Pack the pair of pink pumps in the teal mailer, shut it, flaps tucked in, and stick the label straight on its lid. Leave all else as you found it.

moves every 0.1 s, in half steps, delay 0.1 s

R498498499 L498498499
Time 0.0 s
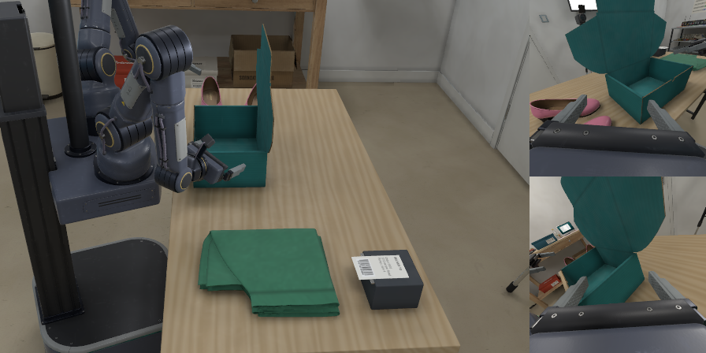C533 R484695577548523584579530446110e455603519 L447690686585526455449519416110e377600705

B497502497
B488508488
B477516475
B466524463
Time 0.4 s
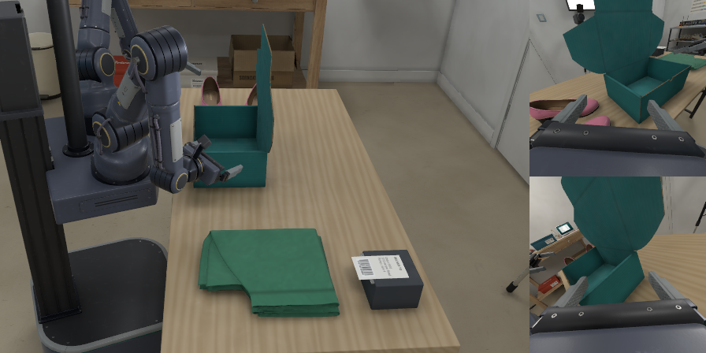C533 R480695575550524583578530445110e451603519 L446690685584526452447518417110e376600705

R495498501 B459530456
L499500502 B452535449
B450537445
B449538444
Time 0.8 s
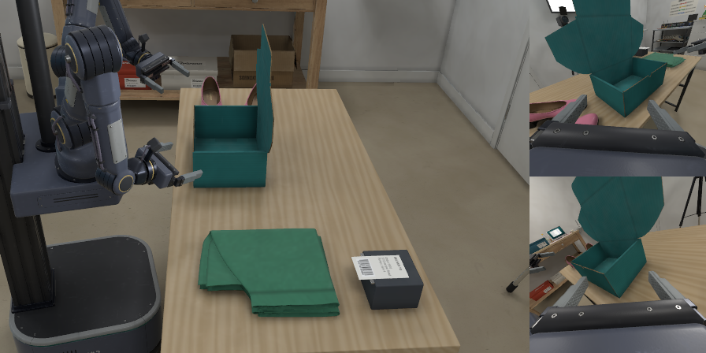C533 R453695567561524576570530435110e421603515 L435690681577526442437519425110e369600710

B453535449
B457531454
B465525462
B476517473
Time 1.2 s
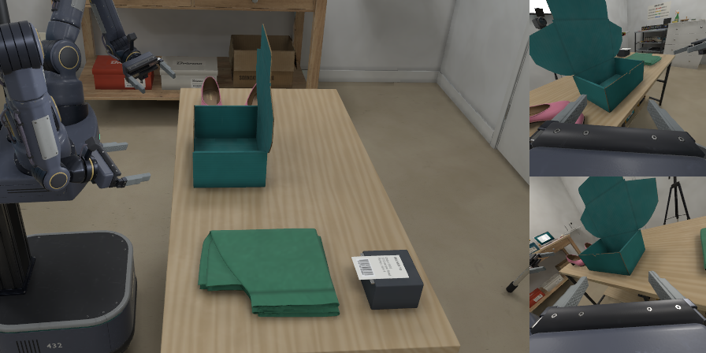C533 R424695563571523566559530425110e383603517 L422690678568526431426519435110e362600717

B488509486
hold
hold
hold
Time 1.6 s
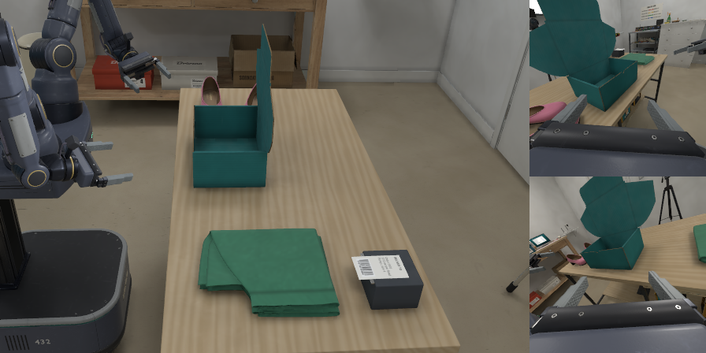C533 R417695563574523563556530423110e370603518 L419690678565526429424519438110e360600719

hold
R500498500 L502500504501502498500
R518490497495504501500 L526502515508512495500
R538482495491508504500 L551504528516522493496
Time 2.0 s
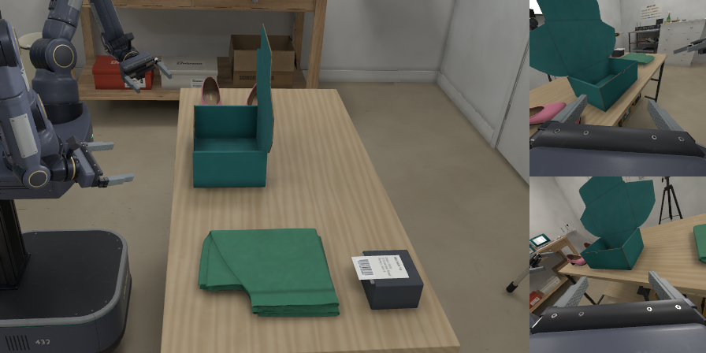C533 R418695563574524563556530423110e371603518 L420690678564526428423520439110e360600719

R547476496490508505500 L562506537519528492500
R547476491489508507500 L563506538519530492494
R547476491487510506500 L563506538519528492500
R547474491488510504500 L565506539521526492500
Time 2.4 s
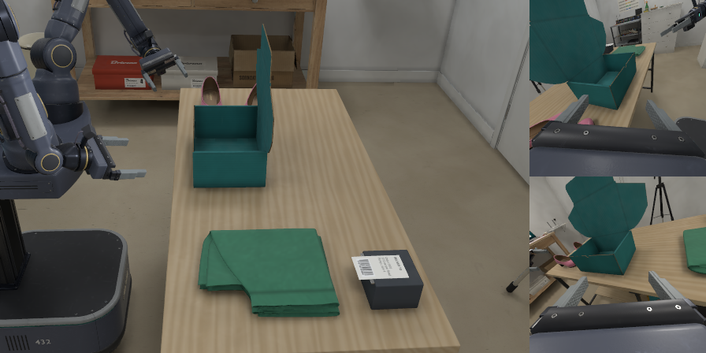C533 R428690561576532556550525417110e367596528 L433692686550533420414531459104e367603721

R546476493490510505500 L566508542523524493500
R545476492490510505500 L566508542525522494497
R546476490488510504500 L569508544526522495500
R546474490488510504500 L571510545528522496500
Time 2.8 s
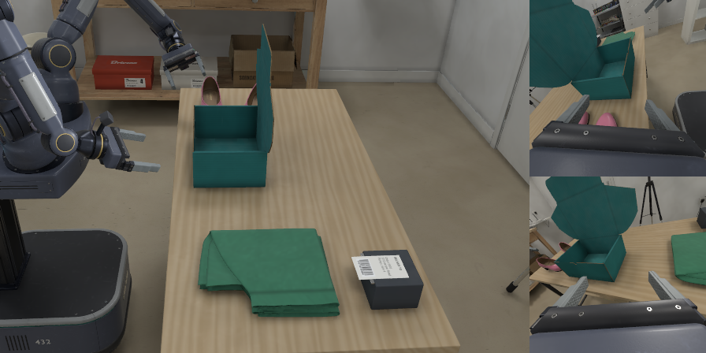C533 R438685560579539548543520412110e362591536 L448694695537545419410540482101e376609722

R545476492488508504500 L571510545530518497500
R546476490488508504500 L574510547531516495495
R546476490490510505500 L573508549533512496500
R547474491490510505500 L577510551534510497500
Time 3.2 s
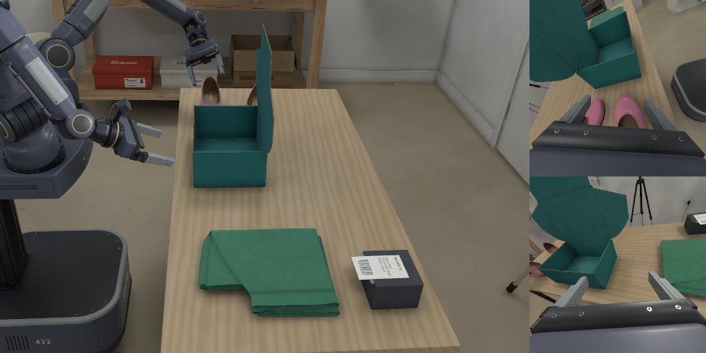C533 R448680558580546539537514408110e358589540 L463696705527561426410543503096e387616721

R546474490488510504500 L578508552535508496500
R545476492488508504500 L578510552535504496496
R545474492488508504500 L580508553535500496500
R546474490490510505500 L580508553534496495500
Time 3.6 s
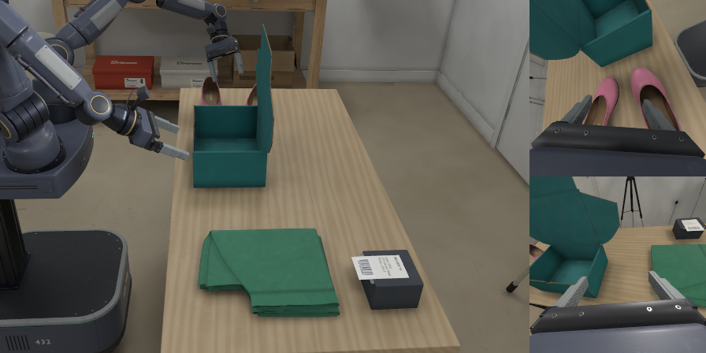C533 R459675557580552529530507405110e357588541 L480698717524578442411542519092e399624717

R546474490489510507500 L580508553535494493500
R540478492490508505500 L574506552534494495500
R525484494493506500500 L546502532521496496500
R508492498 L516500512508498498497
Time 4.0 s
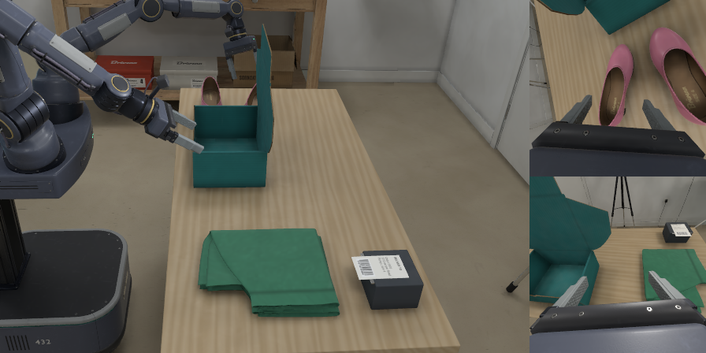C533 R468671555580557520524501403110e359589540 L496700728528589463411539526092e410637713

R498496499500500500500 L501496503502498497497
L498498499501500498497
hold
hold
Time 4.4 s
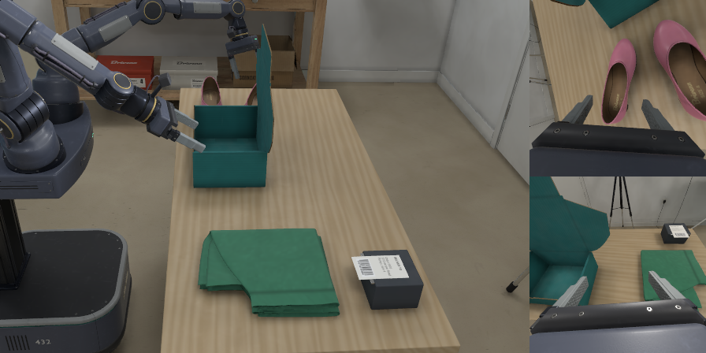C533 R468670555580557519524500403110e359589540 L497700728529589465412539526089e411639712

hold
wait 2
R497498498
L496496500
hold
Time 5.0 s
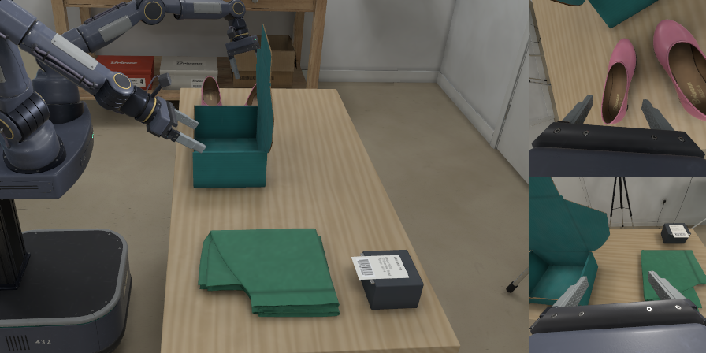C533 R468670555580557519524500403110e359589540 L497700728529589465412539526089e411639712

R497498501
hold
hold
L510538483
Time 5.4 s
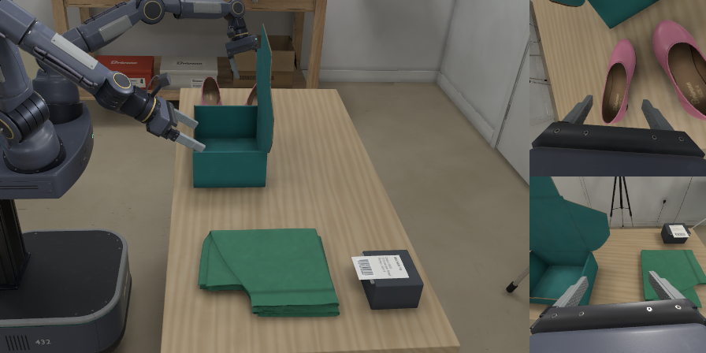C533 R468670555580557519524500403110e359589540 L496700728529589465412539526089e411638712

L522578467500498500500
L529598459
L527588463
L520570470498498499500
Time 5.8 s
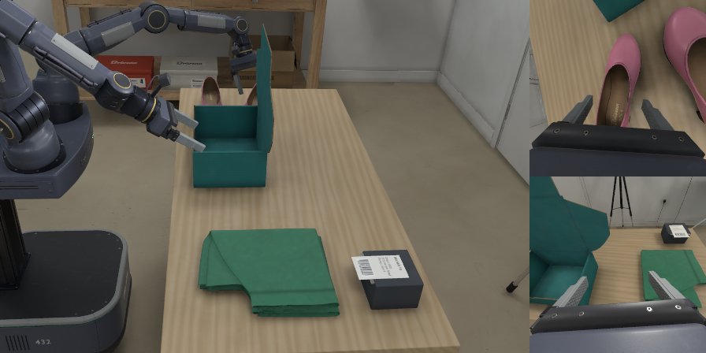C533 R468670555580557519524500403110e359589540 L501716722529589465411539525089e414645710

L514544480498498499468
L508522491
L502508497
hold
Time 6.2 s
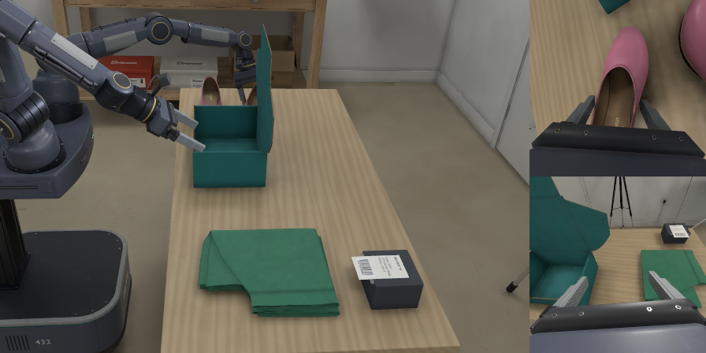C533 R468670555580557519524500403110e359589540 L504725718529589464411539524075e417654708

hold
hold
hold
hold
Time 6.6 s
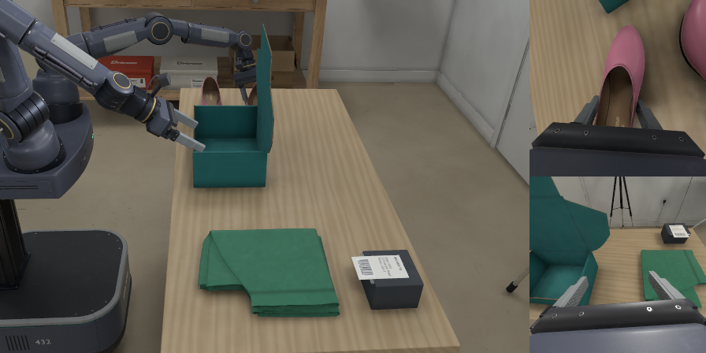C533 R468670555580557519524500403110e359589540 L504725718530589464411539525064e417654708

hold
L482476506500496500500
L465450516500490500500
L442432530501482498492
L423438538500478500500
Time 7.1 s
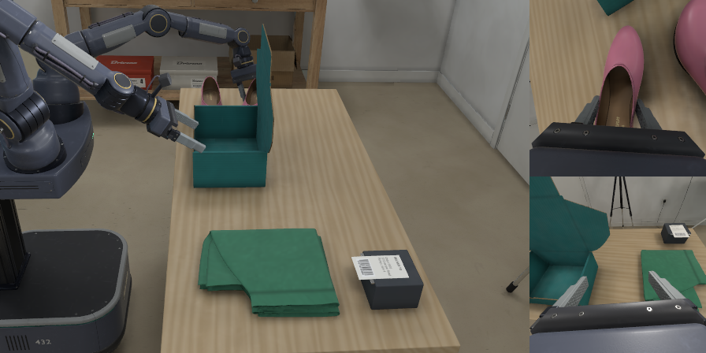C533 R468670555580557519524500403110e359589540 L501720720531589466411539521062e415645709

L418434535500476500500
L426426526499476502500
L445410502499478502500
L466406479499482502500
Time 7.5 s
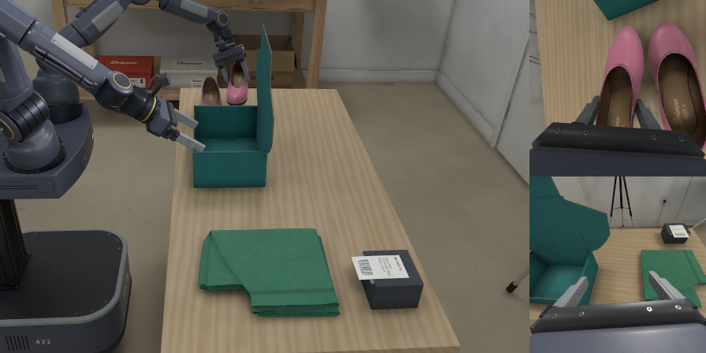C533 R468670555580557519524500403110e359589540 L486706727537589472408540506062e401621711

L481414446500486500500
L493434423500488500500
L501462402500494500504
L505484395500498500500
